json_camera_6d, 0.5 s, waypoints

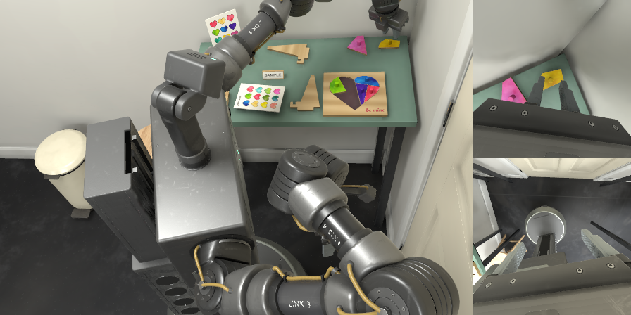R 173 139 967, 15 55 82, 14 81 -57, 110. L 501 -407 1519, 37 30 88, 72 51 -48, 30. Base. Camera 1152, -15 -55 -82
{"right": {"position": [0.173, 0.139, 0.967], "rotation": [0.979, -0.202, -0.040, 0.144, 0.808, -0.571], "gripper": 0.110}, "left": {"position": [0.501, -0.407, 1.519], "rotation": [0.588, -0.808, 0.024, 0.717, 0.508, -0.478], "gripper": 0.030}, "base": [0.000, 0.000, 0.000]}

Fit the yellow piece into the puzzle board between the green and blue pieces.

{"right": {"position": [0.173, 0.139, 0.967], "rotation": [0.979, -0.202, -0.040, 0.144, 0.808, -0.571], "gripper": 0.110}, "left": {"position": [0.506, -0.388, 1.549], "rotation": [0.589, -0.808, 0.024, 0.716, 0.508, -0.478], "gripper": 0.030}, "base": [0.000, 0.000, 0.000]}
